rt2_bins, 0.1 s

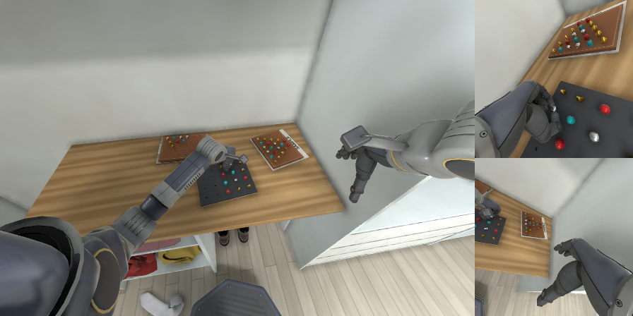R 390 -181 297, 0 0 -100, 100 2 0, 96, tips 15 -12 123, 21 106 124, 4 106 125, -13 107 122, -28 104 102. L 584 144 12, 0 0 -100, -99 12 0, 3, tips 18 -33 106, 18 -58 107, 6 -43 74, -10 -41 66, -21 -39 59. Base. Camera 110 15 619, 65 13 -75, 19 -98 0

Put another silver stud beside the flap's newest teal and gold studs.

0 128 128 128 128 128 128 0 128 128 128 128 128 128 128 128 128 128 128 128 128 128 128 128 130 134 128 128 128 254 128 128 128 128 128 128 128 128 128 128 128 128 129 128 128 128 128 128
